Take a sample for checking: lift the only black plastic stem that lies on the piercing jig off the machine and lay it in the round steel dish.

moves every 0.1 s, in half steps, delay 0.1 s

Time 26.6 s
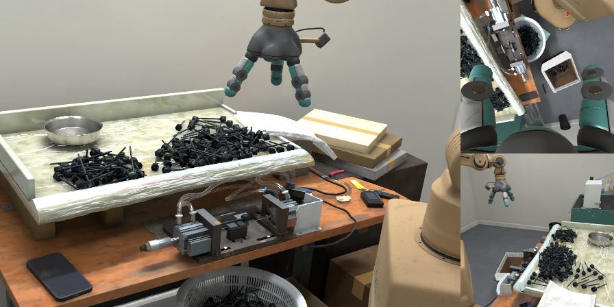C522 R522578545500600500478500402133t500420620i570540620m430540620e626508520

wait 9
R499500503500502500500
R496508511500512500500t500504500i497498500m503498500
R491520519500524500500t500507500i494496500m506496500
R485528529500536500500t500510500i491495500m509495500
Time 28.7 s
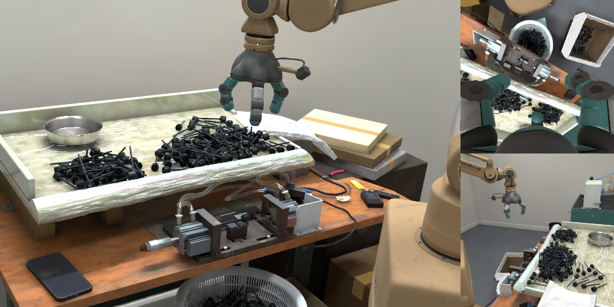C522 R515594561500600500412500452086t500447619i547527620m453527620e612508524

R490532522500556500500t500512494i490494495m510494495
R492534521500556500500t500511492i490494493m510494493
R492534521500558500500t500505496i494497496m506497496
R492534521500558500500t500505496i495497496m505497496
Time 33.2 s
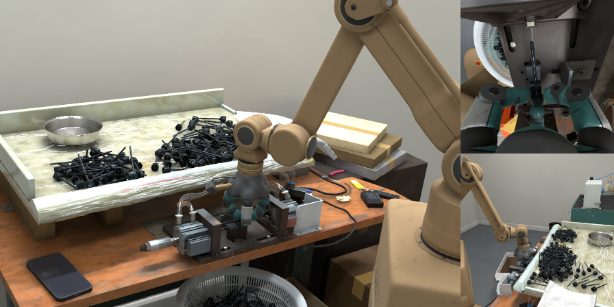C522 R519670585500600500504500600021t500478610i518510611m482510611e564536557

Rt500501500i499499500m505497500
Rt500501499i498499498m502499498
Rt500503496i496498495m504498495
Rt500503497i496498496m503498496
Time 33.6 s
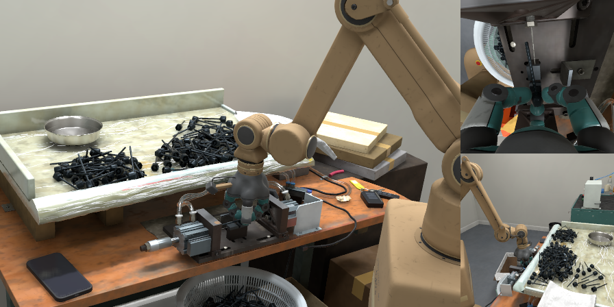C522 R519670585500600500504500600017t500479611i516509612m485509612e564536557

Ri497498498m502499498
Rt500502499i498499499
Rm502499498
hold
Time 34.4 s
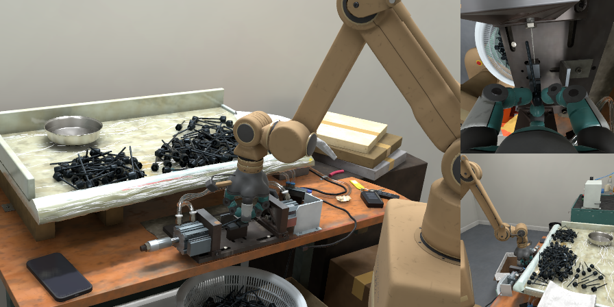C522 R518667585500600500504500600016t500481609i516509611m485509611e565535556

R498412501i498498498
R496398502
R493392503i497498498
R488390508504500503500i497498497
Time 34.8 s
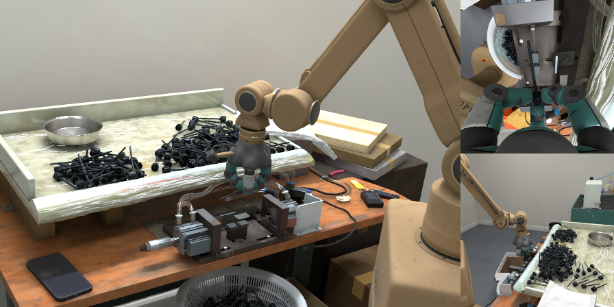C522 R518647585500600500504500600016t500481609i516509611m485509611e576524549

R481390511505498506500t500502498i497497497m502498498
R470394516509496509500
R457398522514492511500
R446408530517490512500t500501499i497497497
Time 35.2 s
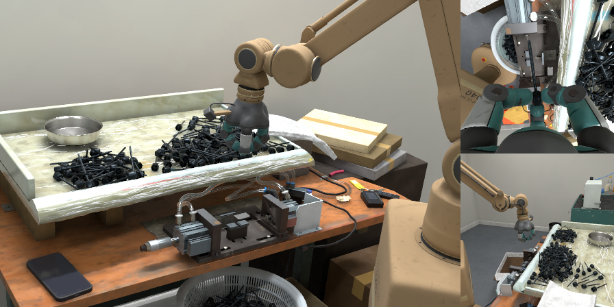C522 R513624588496600504502496600015t500481608i516509611m485509610e589515541

R433420536518490514500i497497497
R420434542519490517500
R414446547522490518500
R408458550524488518500
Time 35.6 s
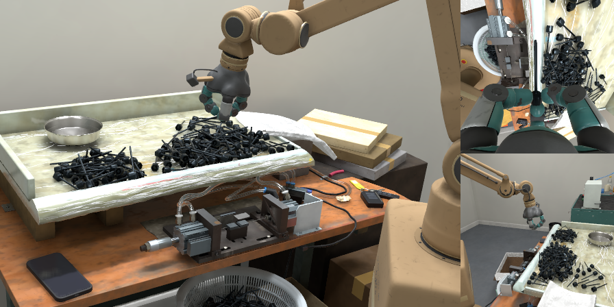C522 R498608596485597517496483598015t500481608i516509611m486508610e592514538

R405470551524488518500
R401480553523488520500
R399488554523488520500
R399496554523488520500t500501500i496497496
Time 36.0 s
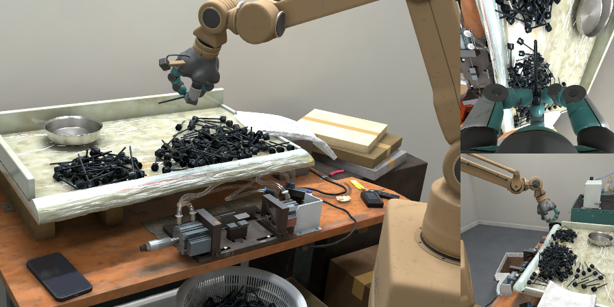C522 R478602608471591530491466594015t500481608i516509611m486508610e584518542

R399502554525488519500
R402508555524488518500
R402514555522488518500
R401520553522488518500
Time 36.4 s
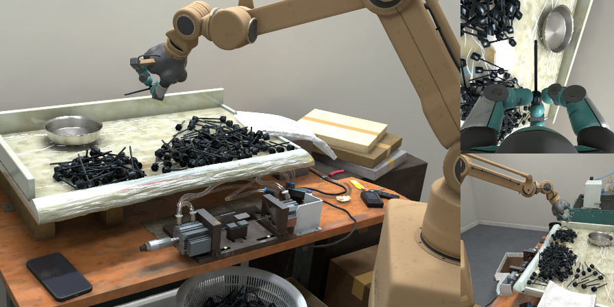C522 R456603619457581541488450586015t500481609i515509611m486508610e572526547

R403524552521488517500
R403530552518490516500
R406534553517490517500
R413540550515492513500
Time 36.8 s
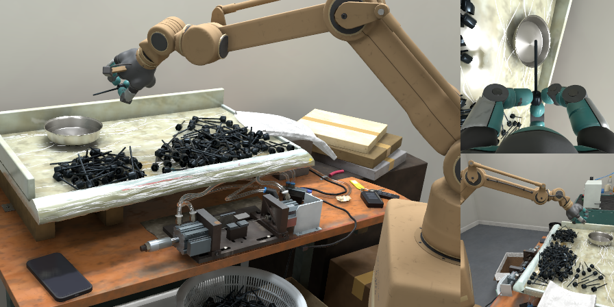C522 R435608630445569547488438577015t500481609i515509611m486508610e559540554

R419542544511494510500
R429544538
R444542531
R460536523i496496496m501500500
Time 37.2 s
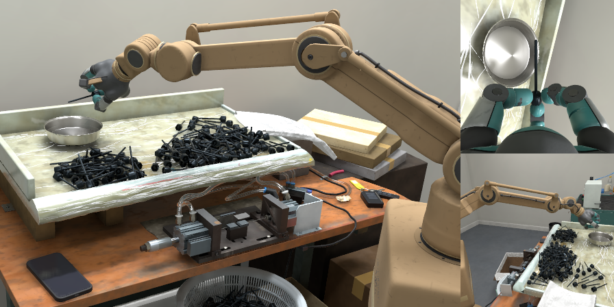C522 R419617639440563549489433573015t500481609i515509611m486508610e547562561

R472528515
R485516509i496497496
Rt501500500i497498497
Ri497498497m500500499
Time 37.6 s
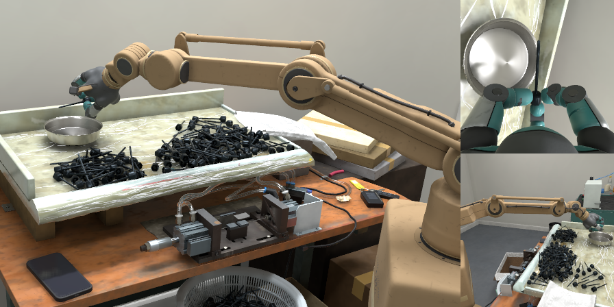C522 R414622642440563549489433573015t500481609i515509611m485509611e542578564

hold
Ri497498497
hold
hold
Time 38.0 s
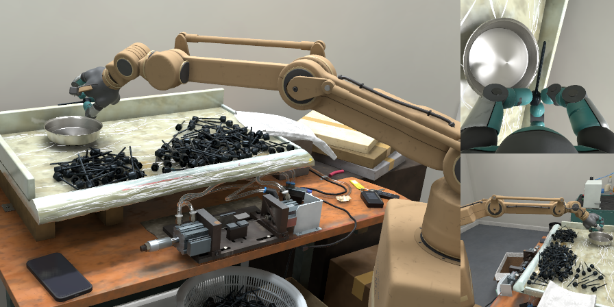C522 R414622642440563549489432573016t500481609i515509611m484509611e542579564

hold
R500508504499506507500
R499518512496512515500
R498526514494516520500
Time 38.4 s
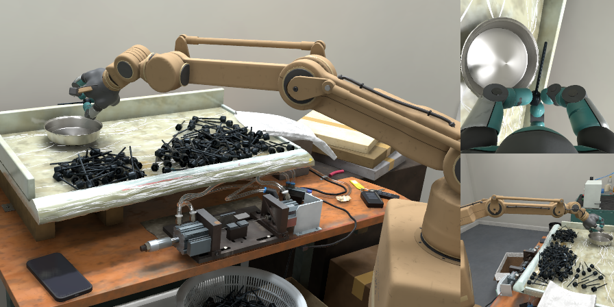C522 R414623643439561551494433574016t500481609i515509611m484509611e542579564

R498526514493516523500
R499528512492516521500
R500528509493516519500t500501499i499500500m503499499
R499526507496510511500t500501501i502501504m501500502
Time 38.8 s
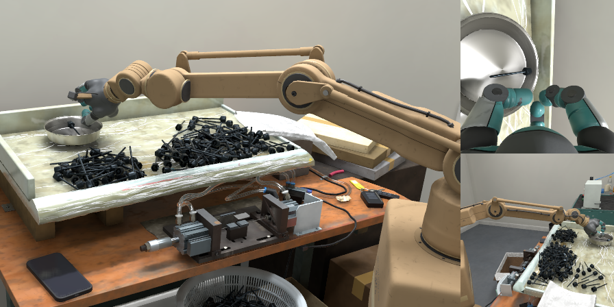C522 R413629646436554555513437577013t500481609i513507608m485509610e542581565

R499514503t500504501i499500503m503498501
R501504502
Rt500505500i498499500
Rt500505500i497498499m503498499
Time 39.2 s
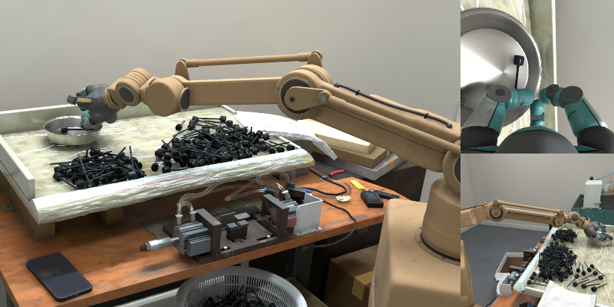C522 R413632647436552556517438577009t500484610i513507612m487507611e541584565

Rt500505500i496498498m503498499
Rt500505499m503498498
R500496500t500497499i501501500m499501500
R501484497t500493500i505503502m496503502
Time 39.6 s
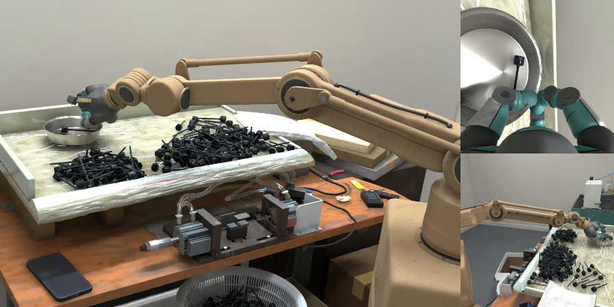C522 R413632647436553556517438577002t500489610i510506610m490506611e541584565

R504470494t500498500i501500500m499500500
R509452487t500497500i502501501m498501501
R513442481t500496500i504502499m496502499
R517438470t500492500i508505498m492504498
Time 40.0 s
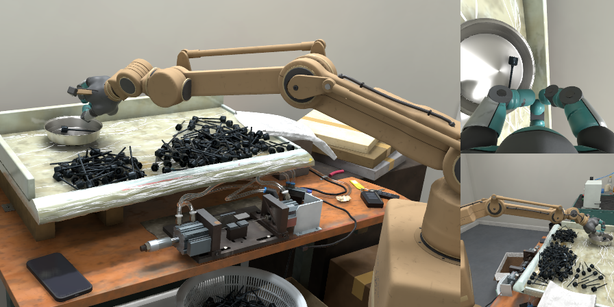C522 R414624645436553556517438577008t500485609i512507611m488507611e542578564

R520442462t500489500i511506498m490506498
R521450459t500488500i512507499m488507499
R519460460t500488500i512507500m488507500
R514470465t500488502i512507503m488507503
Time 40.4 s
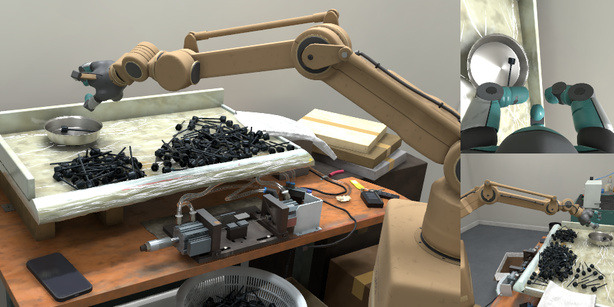C522 R418613637436552556517438577031t500473609i522513609m478513609e546561559

R511478473t500488505i511507506m488507506
R508488485
hold
hold
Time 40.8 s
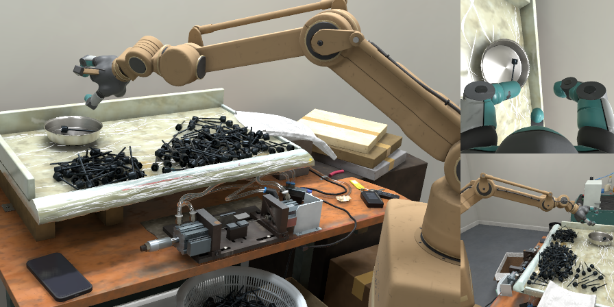C522 R421609632436552556517438577057t500461614i533519614m466519614e549553556

hold
hold
hold
hold
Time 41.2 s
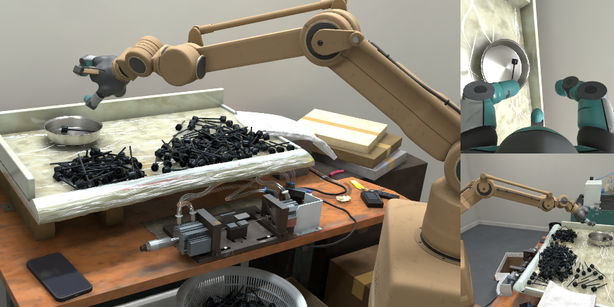C522 R420609632436553556517438577059t500460614i534520615m465520615e549553556

hold
hold
hold
hold
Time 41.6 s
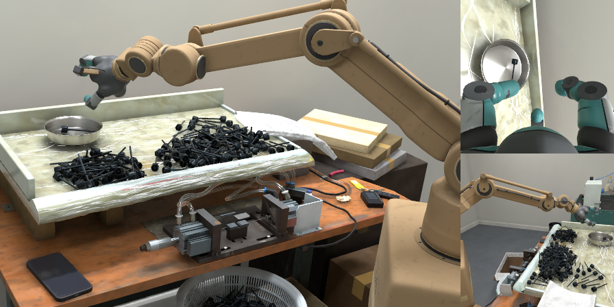C522 R420609632436553556517438577060t500460614i535520615m465520615e549554556

done
